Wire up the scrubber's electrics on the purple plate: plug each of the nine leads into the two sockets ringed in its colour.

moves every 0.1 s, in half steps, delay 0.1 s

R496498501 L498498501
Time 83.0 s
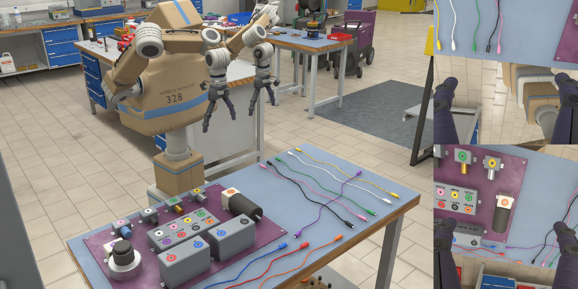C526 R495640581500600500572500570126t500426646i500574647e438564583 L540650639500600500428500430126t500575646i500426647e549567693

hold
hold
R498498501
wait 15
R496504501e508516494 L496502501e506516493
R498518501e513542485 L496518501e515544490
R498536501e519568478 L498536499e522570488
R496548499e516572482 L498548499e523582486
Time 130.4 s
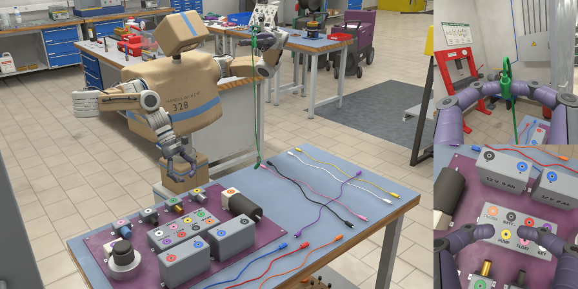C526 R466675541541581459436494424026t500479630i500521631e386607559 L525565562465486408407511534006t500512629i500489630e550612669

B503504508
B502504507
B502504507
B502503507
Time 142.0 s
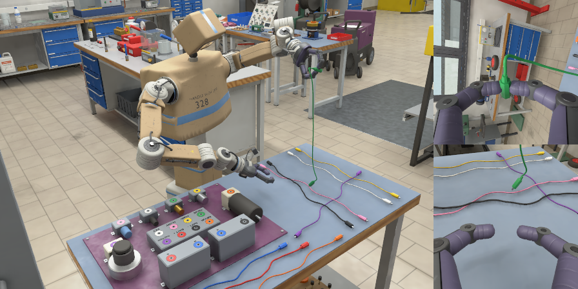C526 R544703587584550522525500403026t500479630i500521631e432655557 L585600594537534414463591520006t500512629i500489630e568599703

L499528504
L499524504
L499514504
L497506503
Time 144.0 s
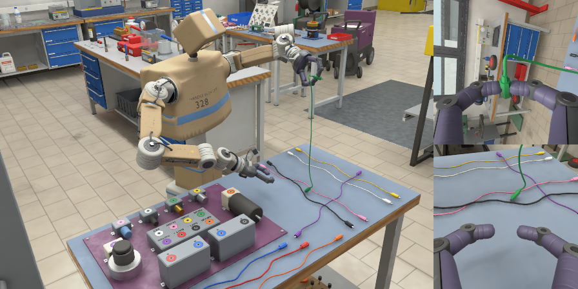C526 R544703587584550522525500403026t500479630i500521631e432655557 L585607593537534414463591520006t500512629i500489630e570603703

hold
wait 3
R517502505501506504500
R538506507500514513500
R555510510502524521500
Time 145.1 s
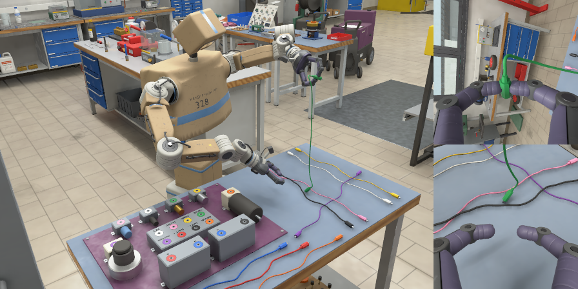C526 R557707588577563507504506400026t500479630i500521631e450660563 L585607594537534414463591520006t500512629i500489630e570603703

R554520508518550537500e622548625
R560526507524556538500e628504619
R564530510529560538500e621468606 L499498504
R562534510530558534500e608442588
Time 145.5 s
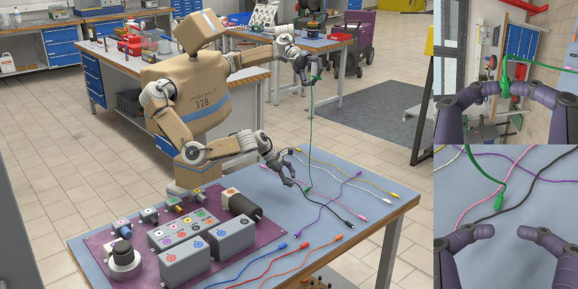C526 R569712589560580493469515406026t500479630i500521631e473671586 L585607594537534414463591520006t500512629i500489630e570603703

R552538507522542523500e579438565
R545542503e559442548
R530536496e538454534
R517524492
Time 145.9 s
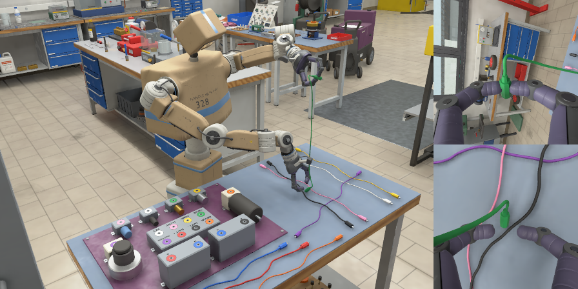C526 R580720591542591493441522422026t500479630i500521631e490660601 L586607594537534414463591520006t500512629i500489630e570603703

R506510493
hold
R495498496
R494496498
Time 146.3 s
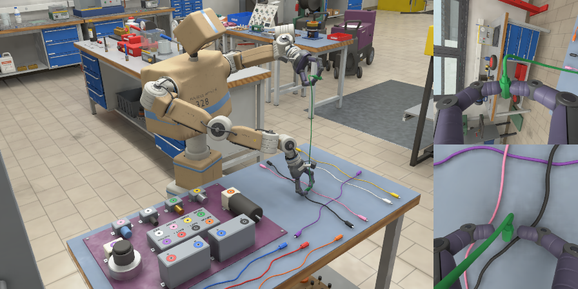C526 R583724590542590492441521422026t500479630i500521631e493655604 L585607594537534414463591520006t500512629i500489630e570603703

Rt500502500i500497500
Rt500505500i500495500 Lt500479485i500534467
Ri500495500
Ri500495500
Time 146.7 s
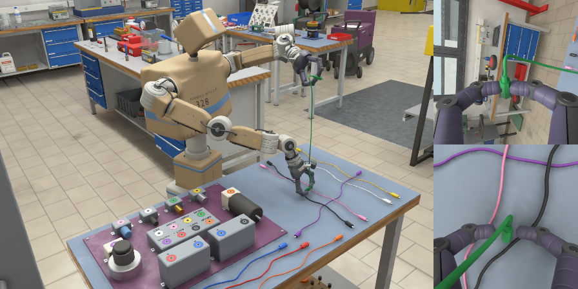C526 R583724590543590492441521422022t500481630i500519631e493655604 L585607594537534414463591520006t500512629i500489630e570603703

Rt500502500i500495500
Rt500502500i500495500
Rt500503500i500495500
Rt500504500i500495500
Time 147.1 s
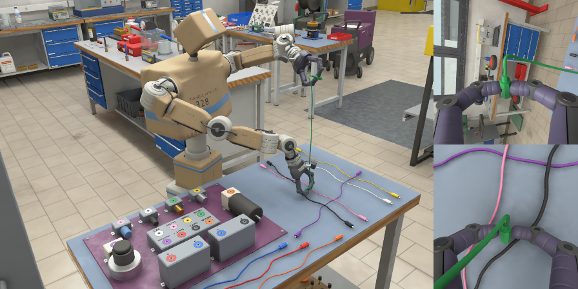C526 R583724590543590492441521422013t500484630i500513631e493655604 L585607594537534414463591520006t500512629i500489630e570603703

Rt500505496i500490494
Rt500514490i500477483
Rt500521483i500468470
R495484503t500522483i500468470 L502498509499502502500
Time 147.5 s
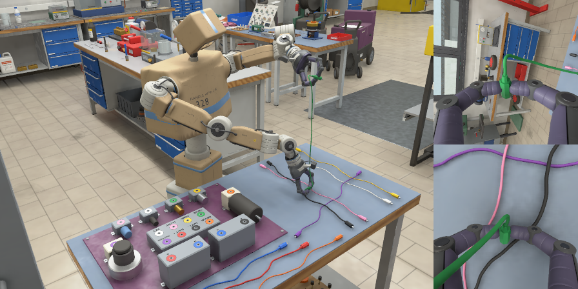C526 R583724590543590492441521422007t500487629i500510630e493655604 L585607594537534414463591520006t500512629i500489630e570603703

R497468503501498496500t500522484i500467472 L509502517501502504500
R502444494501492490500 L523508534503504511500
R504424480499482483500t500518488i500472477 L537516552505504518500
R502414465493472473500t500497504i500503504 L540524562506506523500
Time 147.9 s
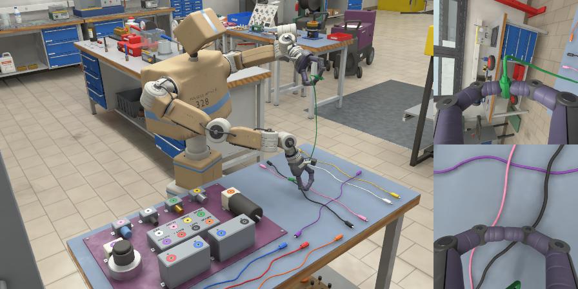C526 R584719589546589493443523421000t500492626i500503626e492657602 L588608597535536414460589521006t500512629i500489630e572605706

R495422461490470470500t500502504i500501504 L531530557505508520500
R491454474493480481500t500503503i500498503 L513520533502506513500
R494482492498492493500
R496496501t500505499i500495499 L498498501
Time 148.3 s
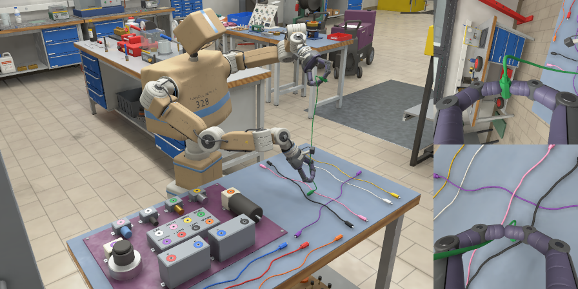C526 R585705583561579497462526411000t500492631i500505631e485662594 L595614608526543413450583525006t500512629i500489630e577609715

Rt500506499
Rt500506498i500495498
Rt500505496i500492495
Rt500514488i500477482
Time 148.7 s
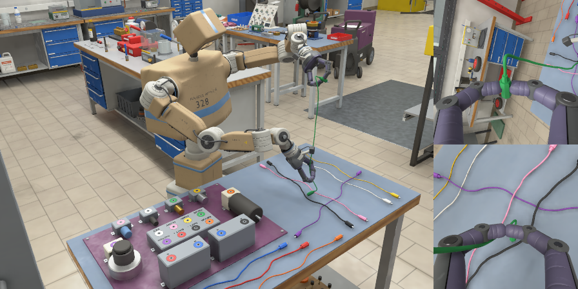C526 R585705583561579498463526411000t500494632i500506633e485662594 L595614608525543413449582526006t500512629i500489630e577609715

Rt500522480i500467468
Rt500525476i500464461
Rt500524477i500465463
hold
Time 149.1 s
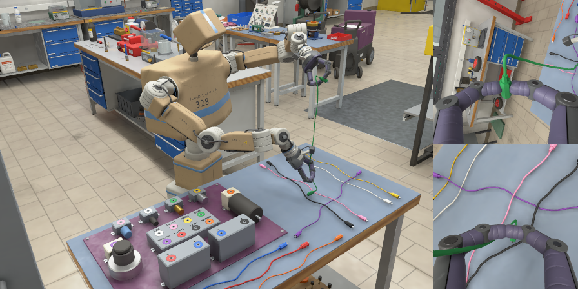C526 R585705583561579498463526411000t500495630i500504631e485662594 L595614608526543413449582526006t500512629i500489630e577609715

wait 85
R491498502497494495500t500523478i500466464 L493494502501502498500
R486500504494486492500t500517484i500473474 L491490502499504498500
R472504509490476485500t500500496i500494492 L485482502497508495500
R460504515487466480500t500487500i500514499 L480478503498510493500
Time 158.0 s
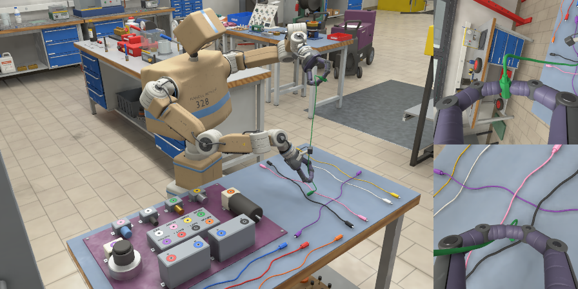C526 R584705583564577500469525408000t500494630i500504631e483664593 L594613608524542413450583526006t500512629i500489630e577609715

R446506520486460475500t500484501i500517500 L477474501498512491500
R437502523485458475500i500516502 L477472501496514491500
R430500525486458475500t500494500 L476472503496514491500
R425496530486458475500 L476474503496514491500
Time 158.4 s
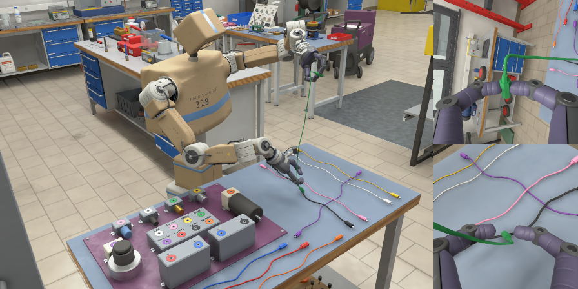C526 R573706587575566511499518402023t500479631i500519630e470676590 L590608608519539410458586529006t500512629i500489630e578608716

R418492532486458477500 L476474503496512493500
R413490533487460480500 L478474504496512493500
R415490533489462482500e429516479 L480474505496512491500
R421492533492468483500 L480476505496512491500
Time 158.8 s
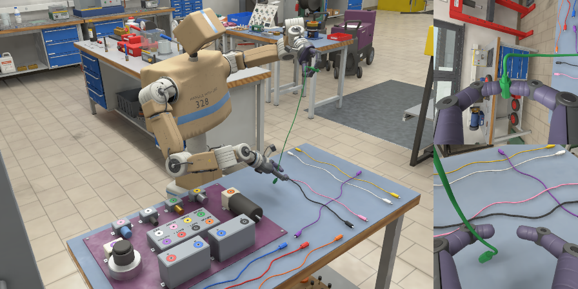C526 R557705594579556526528506404026t500478630i500521630e454684587 L585603608513536408466589530006t500512629i500489630e578607718

R440492528496478486500 L484482504497508495500
R461494520498486491500 L491488504499506498500
R483496509 L495494503
R495496503501498498500
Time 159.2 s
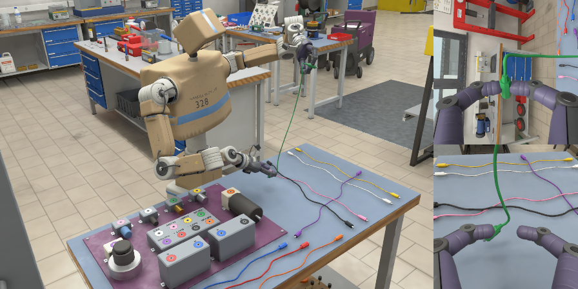C526 R546704599579551536542500409026t500478630i500521630e442687585 L583600608509534407471591530006t500512629i500489630e577606718

hold
hold
hold
hold
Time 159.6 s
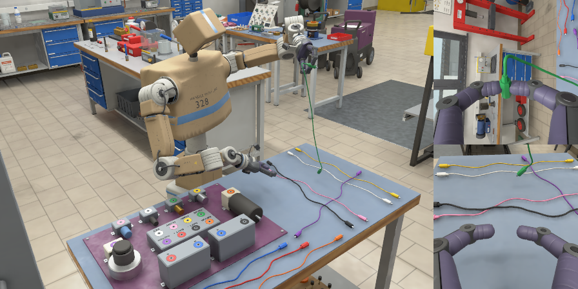C526 R546703599579550536542500409026t500478630i500521630e442687585 L583600608509534407471591531006t500512629i500489630e577606718

R498498501 L498498501
R498500501
hold
hold
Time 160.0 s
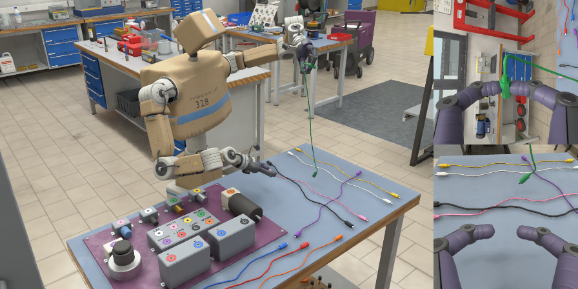C526 R546704599579550536542500409026t500478630i500521630e442687585 L583600608509534407471591531006t500512629i500489630e577606718

hold
hold
hold
hold
